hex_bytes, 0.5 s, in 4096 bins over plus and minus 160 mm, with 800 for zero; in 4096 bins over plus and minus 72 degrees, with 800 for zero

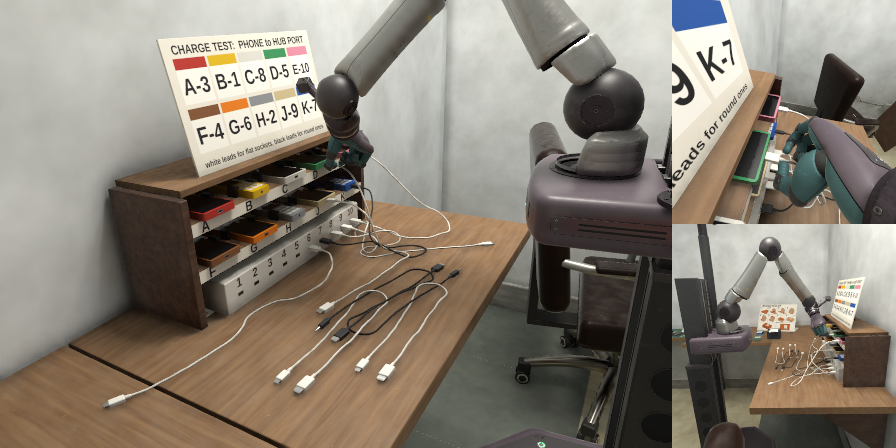R -13 292 1063, -36 88 31, 65 0 76, 3, tips 17 34 106, 18 61 108, 7 44 72, -10 40 65, -22 40 57. Base. Camera 479, -2 37 93, 100 5 0

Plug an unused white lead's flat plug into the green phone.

7C47EB71880E80D7E8DCC8097AE8018008257F88057F581C8017F980E800800800800800800
